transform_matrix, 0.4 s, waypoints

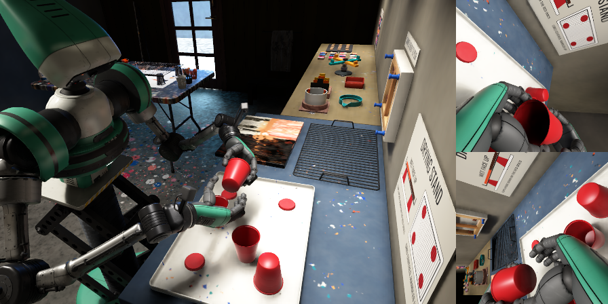R 519 -66 1007, 0 100 0, 82 0 -57, 68, tips 15 5 125, 21 88 125, 4 88 126, -12 88 122, -28 91 109. L 517 19 1006, -1 -100 -1, -82 0 57, 63, tips 15 -8 125, 21 -86 126, 4 -85 125, -12 -80 122, -28 -82 109. Base. Camera 723 -619 1480, -29 80 -52, 95 31 -5
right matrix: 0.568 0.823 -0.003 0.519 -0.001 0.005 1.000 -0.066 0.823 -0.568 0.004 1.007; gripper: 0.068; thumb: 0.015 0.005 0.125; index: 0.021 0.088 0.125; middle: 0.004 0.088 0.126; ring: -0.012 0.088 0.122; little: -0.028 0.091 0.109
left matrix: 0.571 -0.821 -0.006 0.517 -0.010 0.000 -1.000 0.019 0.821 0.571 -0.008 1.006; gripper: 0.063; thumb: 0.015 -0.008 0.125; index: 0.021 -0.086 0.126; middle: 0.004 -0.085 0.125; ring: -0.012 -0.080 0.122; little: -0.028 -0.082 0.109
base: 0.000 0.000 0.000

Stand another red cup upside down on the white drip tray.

right matrix: 0.569 0.822 -0.006 0.518 0.005 0.004 1.000 -0.036 0.822 -0.569 -0.002 1.007; gripper: 0.047; thumb: 0.015 0.016 0.125; index: 0.021 0.076 0.125; middle: 0.004 0.075 0.126; ring: -0.012 0.076 0.122; little: -0.028 0.077 0.109
left matrix: 0.569 -0.822 -0.006 0.516 -0.015 -0.003 -1.000 0.019 0.822 0.569 -0.014 1.006; gripper: 0.048; thumb: 0.015 -0.014 0.125; index: 0.021 -0.082 0.126; middle: 0.004 -0.082 0.125
